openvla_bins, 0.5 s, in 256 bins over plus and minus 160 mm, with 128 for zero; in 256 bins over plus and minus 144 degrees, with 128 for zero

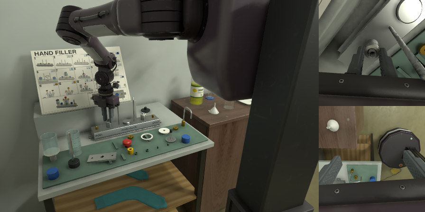R 426 -228 991, -1 93 38, 55 32 -77, 110. L -245 63 1019, -1 92 38, 91 17 -39, 26. Camera 531, 1 -92 -39

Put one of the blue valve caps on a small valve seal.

128 128 128 128 128 128 255 128 124 126 128 128 128 95
